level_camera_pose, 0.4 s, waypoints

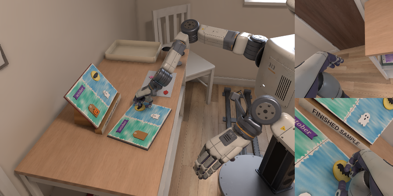R -55 798 961, 0 100 0, -96 0 29, 12, tips 17 28 106, 18 65 107, 7 44 74, -10 40 65, -21 39 59. L 178 587 433, 0 100 0, 96 0 29, 96, tips 15 12 123, 21 -106 124, 4 -106 125, -13 -107 122, -28 -104 102. Base. Camera 813, -2 61 79, 100 4 0
R486700490500600500404500529012t500500500i500500500m500500500r500500500l500500500 L545647358500600500596500529096t500500500i500500500m500500500r500500500l500500500 B500500500

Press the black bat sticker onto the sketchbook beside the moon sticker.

R486697490501600500404500528012i499500501 L544647358500600500596500529096
